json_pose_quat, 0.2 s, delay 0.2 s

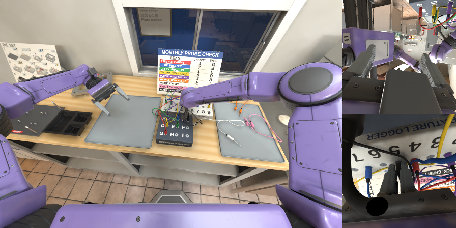R 620 -102 72, 59 -8 -81, 13 99 0, 12. L 474 236 218, -56 -74 -36, 76 -64 13, 94. Base. Head 0 52. Camera 122 0 596, 62 0 -78, 0 -100 0
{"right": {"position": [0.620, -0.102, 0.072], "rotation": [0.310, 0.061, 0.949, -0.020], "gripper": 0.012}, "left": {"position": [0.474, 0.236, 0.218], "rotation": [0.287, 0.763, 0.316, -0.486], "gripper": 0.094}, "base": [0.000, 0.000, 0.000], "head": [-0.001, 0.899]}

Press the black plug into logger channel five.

{"right": {"position": [0.621, -0.102, 0.064], "rotation": [0.299, 0.061, 0.952, -0.020], "gripper": 0.000}, "left": {"position": [0.477, 0.235, 0.217], "rotation": [0.286, 0.762, 0.316, -0.487]}, "head": [-0.001, 0.897]}
